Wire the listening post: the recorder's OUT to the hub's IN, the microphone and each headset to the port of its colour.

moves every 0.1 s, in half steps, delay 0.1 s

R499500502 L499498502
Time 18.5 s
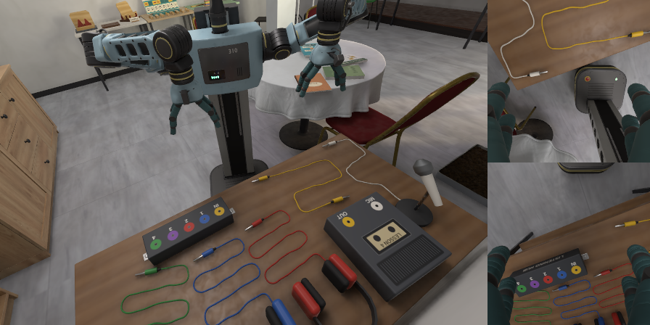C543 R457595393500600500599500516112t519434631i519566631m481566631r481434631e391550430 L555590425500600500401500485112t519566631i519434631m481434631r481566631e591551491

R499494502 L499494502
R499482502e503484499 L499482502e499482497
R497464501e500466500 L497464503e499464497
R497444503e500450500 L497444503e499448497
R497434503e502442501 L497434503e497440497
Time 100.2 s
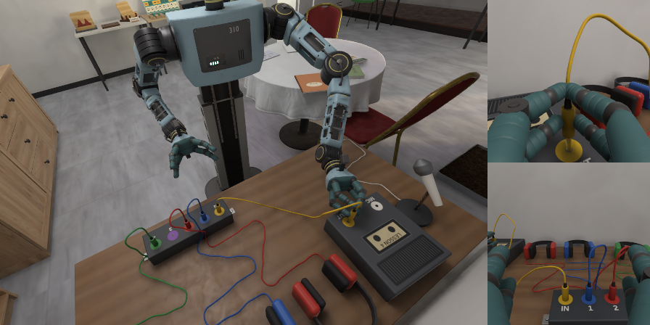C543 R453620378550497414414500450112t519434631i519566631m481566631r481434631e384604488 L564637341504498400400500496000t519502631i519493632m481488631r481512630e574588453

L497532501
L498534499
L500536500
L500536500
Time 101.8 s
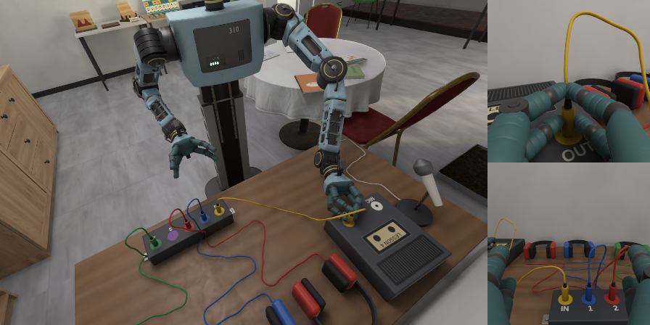C543 R453620378550497414414500450112t519434631i519566631m481566631r481434631e384605488 L564642342504497400400500496000t519503631i519493632m481487631r481512630e570591452

L499496502t500517500i500486499m500493500r500508500
L499496502t500516501i500486501m500492501r500508501
Lt500507501i500492501m500495501r500505501
Lt500501501i500498501m500498501r500502501
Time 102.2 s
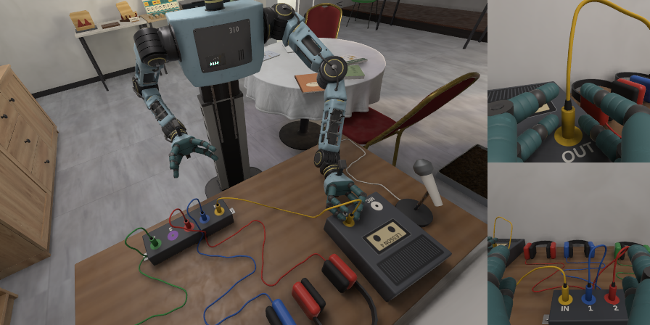C543 R453620379550497414414500449112t519434631i519566631m481566631r481434631e384604488 L564642342504497400400500496023t519520631i519481630m481481631r481519631e571591452

Lt500499500
Lm500501500r500499500
Lt500499500
hold
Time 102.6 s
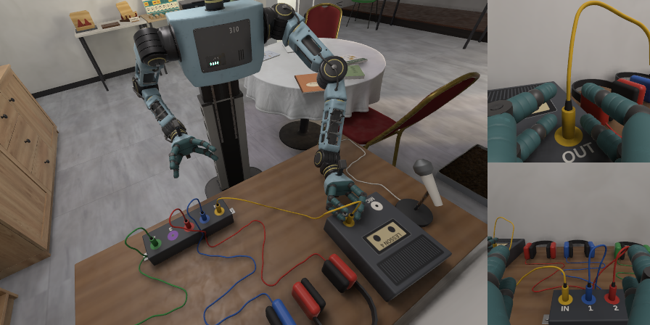C543 R453620378550497414414500449112t519434631i519566631m481566631r481434631e384604488 L564642342504497400400500496023t519520631i519481631m481480632r481520631e571591452

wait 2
L499498516t500501500i500499500m500499500r500501500
L498498529501500498500
L499494547506502490500
L498490558511506479500
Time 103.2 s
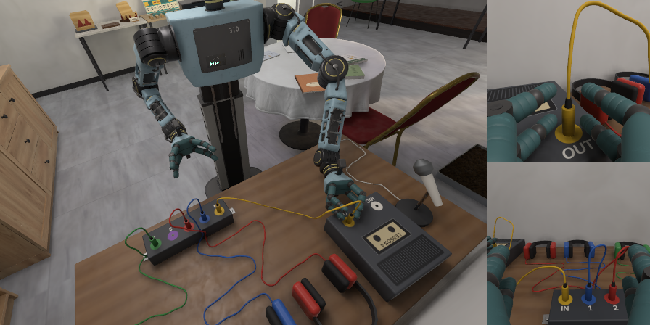C543 R453620378551497414414500449112t519434631i519566631m481566631r481434631e384604488 L564642344504498400400500496024t519520631i519480631m481480631r481520631e574590455

L497486567519512462500e568448546
L496486569525518450500
L495486568529526440500
L492488564533532438500
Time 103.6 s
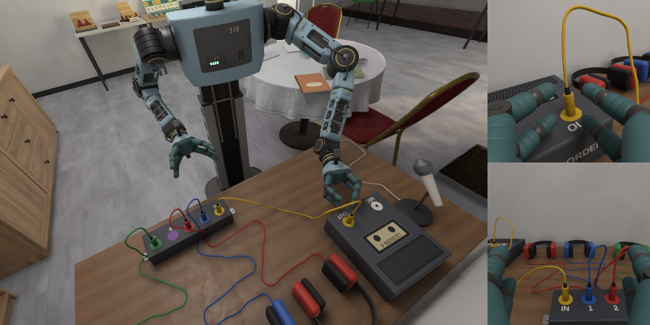C543 R453620379551497414414500449112t519434631i519566631m481566631r481434631e384604488 L563640353500506400401517501025t519520631i519480631m481479631r481521631e582584460

L492490564534540436500
L492492561534544439500
L493496562534548443500
L493496559533552445500
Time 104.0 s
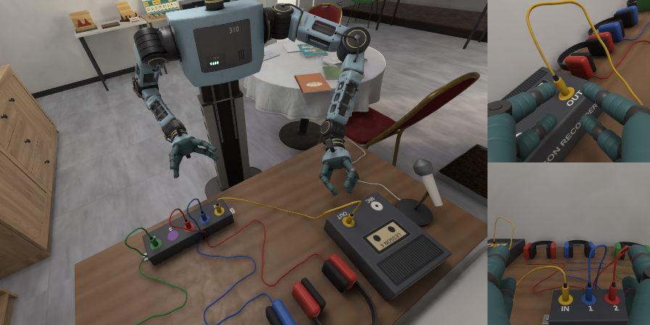C543 R453620379551497414414500449112t519434631i519566631m481566631r481434631e384604488 L562639364485530406418550529025t519521631i519480631m481479631r481521631e592570470

L494498561530554446500
L497500560528556445500
L499502561524556444500
L499504561522556443500
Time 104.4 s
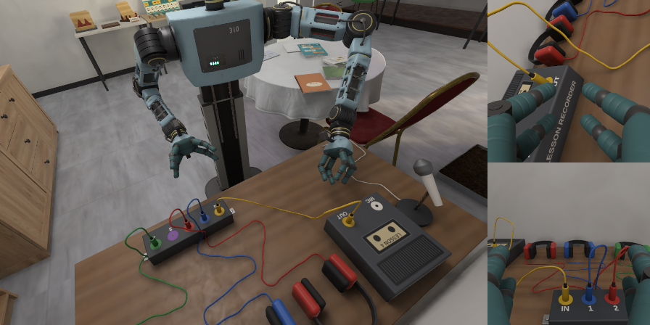C543 R453620379551497414414500449112t519434631i519566631m481566631r481434631e384604488 L561640374471551419448563558025t519521631i519480631m481479631r481521631e595562475

L501506562518556443500
L502506563513558442500e511496543
L506506565510560444500
L510506566507562448500
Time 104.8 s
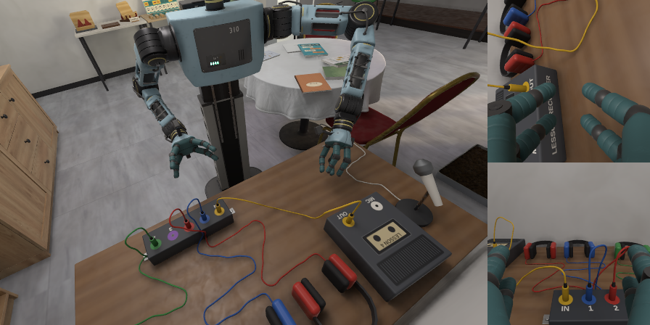C543 R453620378551497414414500449112t519434631i519566631m481566631r481434631e384605488 L561641383467566433485567573025t519521631i519480631m481479631r481521631e596559479

L512506567505566451500
L514508566506568454500
L516508567504570457500
L519508567504572460500
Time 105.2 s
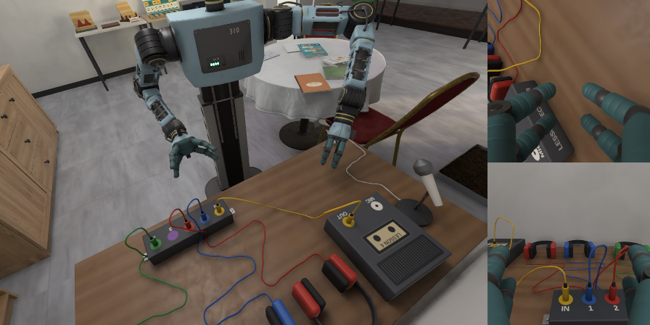C543 R453620379550497414414500449112t519434631i519566631m481566631r481434631e384605488 L563643395466579449535561571025t519521631i519480631m481479631r481521631e598560488

L521506568502574463500e503494525
L525506568503574466500
L528506568502576468500
L529508566503576469500
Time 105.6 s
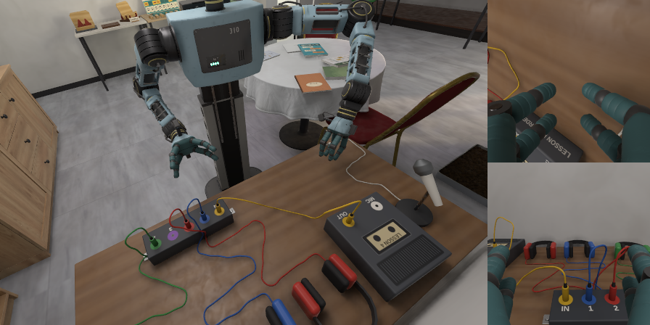C543 R453620379551497414414500449112t519434631i519566631m481566631r481434631e384605488 L566644406465586464571550550025t519521631i519480631m481479631r481521631e598560493

L531508567502576471500
L532506565504576472500
L533506567505578474500
L533506564505578474500
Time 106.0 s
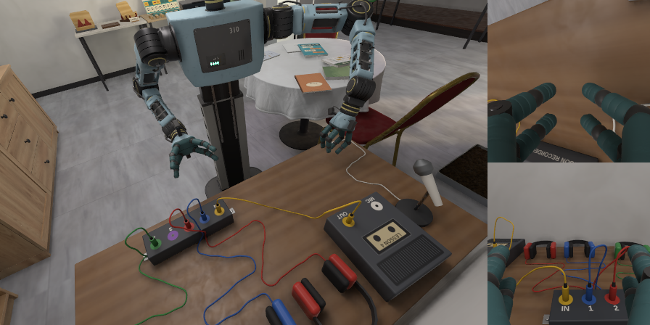C543 R453620378551497414414500449112t519434631i519566631m481566631r481434631e384605488 L571645416467591477590538520025t519521631i519480631m481479631r481521631e598560496

L533508564505578474500
L534508562505578474500e501494513
L534508562506578475500e501492510
L533510559506578475500
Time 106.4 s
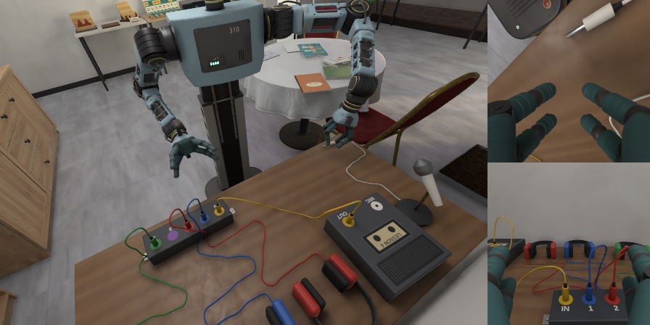C543 R453620379551497414414500449112t519434631i519566631m481566631r481434631e384605488 L576647426473596492595525479025t519521631i519480631m481479631r481521631e598560499

L532510558506578475500
L531512555506578475500
L528514553505576477500
L527516551502576478500
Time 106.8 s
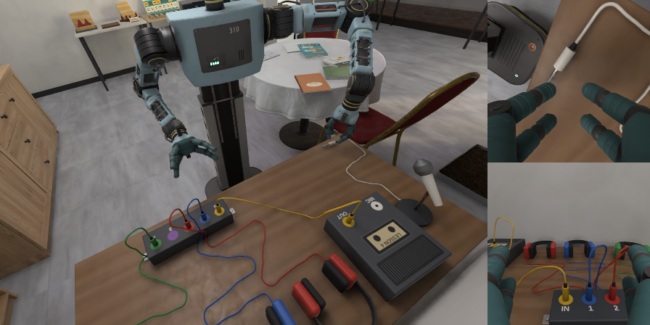C543 R453620379550497414414500449112t519434631i519566631m481566631r481434631e384605488 L582648436485599504580514441025t519521631i519480631m481479631r481521631e598559501

L521518545499570480500
L517518540492562483500
L511518531489550488500
L507514523489538491500
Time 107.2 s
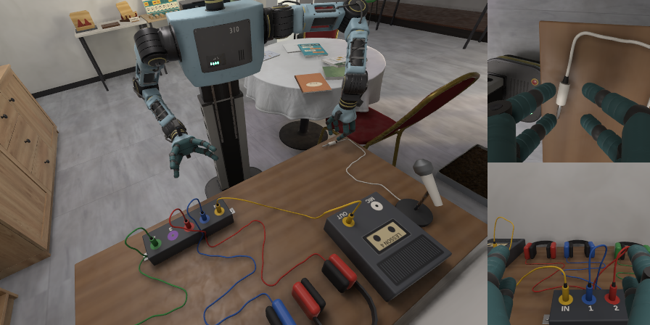C543 R453620379550497414414500449112t519434631i519566631m481566631r481434631e384605488 L586652444500600506548505412025t519521631i519480631m481479631r481521631e597560508

L501510513
hold
L499500502500504500500
hold
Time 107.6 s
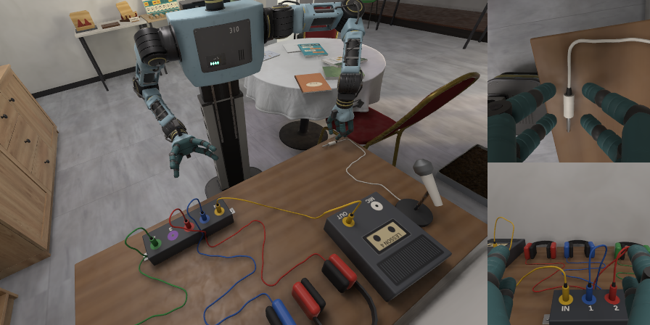C543 R453620379550497414414500449112t519434631i519566631m481566631r481434631e384605488 L587653446504600502536500407025t519521631i519480631m481479631r481521631e597561511

hold
hold
hold
L496522500
L492544497
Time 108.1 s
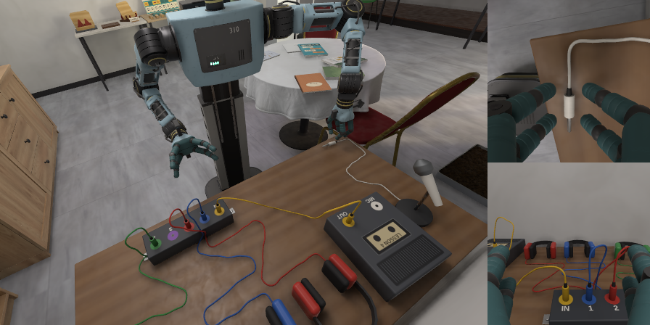C543 R453620379550497414414500449112t519434631i519566631m481566631r481434631e384605488 L587653446503600502536501407025t519521631i519480631m481479631r481521631e597561511

L492554497
L497548498t500494500i500505500m500506500r500495500
L497538501498498499500
L499528502t500494500i500505500m500506500r500495500
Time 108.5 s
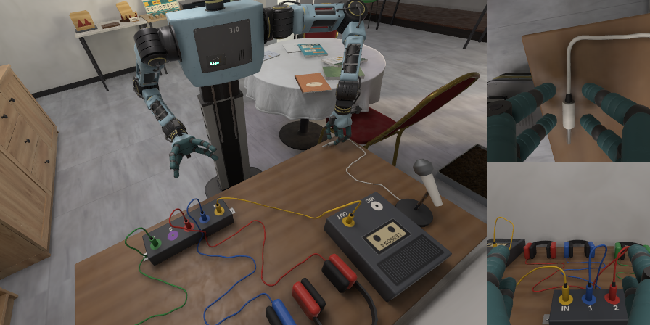C543 R453620379550497414414500450112t519434631i519566631m481566631r481434631e384605488 L587661446503600502536501407023t519519631i519480631m481480631r481520631e598562506

L497516501t500494500i500505500m500506500r500495500
Lt500494500i500505500m500506500r500495500
L500508500500500500500t500494500i500505500r500495500
L500508500t500494500i500505500m500501500r500499500
